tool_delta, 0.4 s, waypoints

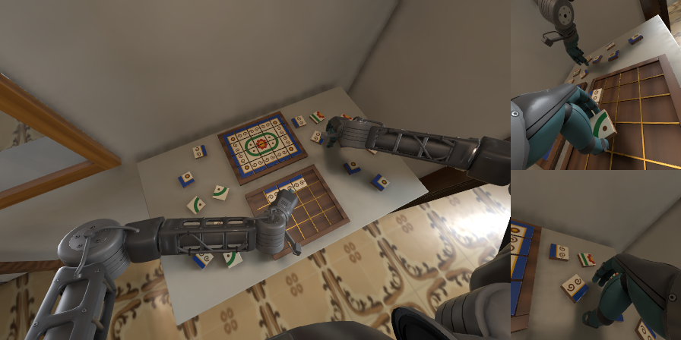R 294 671 427, 1 100 4, 19 -4 98, 58, tips 15 10 124, 24 83 126, 6 84 126, -10 40 66. L 98 674 146, -1 100 9, -52 7 -85, 46, tips 15 -15 124, 24 -77 125, 6 -77 125, -10 -42 57. Base. Head -19 67. Camera 733, 0 92 39, 100 0 0

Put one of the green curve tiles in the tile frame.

R450586502502499527500t500500500i500500500m500500500r500500500 L526446503505503539486t500492499i499504499m500504499r500500500 B500500500
